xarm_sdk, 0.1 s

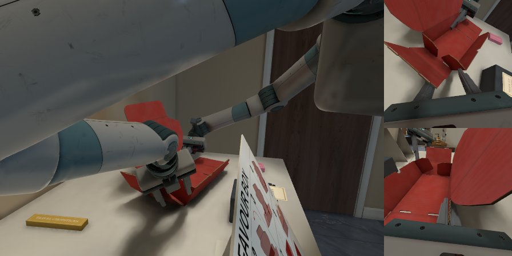R 611 -127 19, -13 88 -47, 99 11 -6, 3. L 433 102 60, 28 -58 -77, -60 -73 33, 65. Base. Camera 55 575 393, 55 -80 -23, -82 -57 2
right.set_servo_cartesian([610.8, -127.4, 18.6, -172.7, -62.0, 90.0])
right.set_gripper_position(18)
left.set_servo_cartesian([433.2, 102.4, 59.7, 156.5, -33.1, -25.9])
left.set_gripper_position(429)
base.move(0.0, 0.0, 0.0)

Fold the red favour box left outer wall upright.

right.set_servo_cartesian([608.5, -128.3, 3.6, -172.9, -61.7, 89.6])
right.set_gripper_position(0)
left.set_servo_cartesian([427.5, 99.2, 56.6, 173.9, -41.7, -46.6])
left.set_gripper_position(462)
base.move(0.0, -0.1, 0.0)
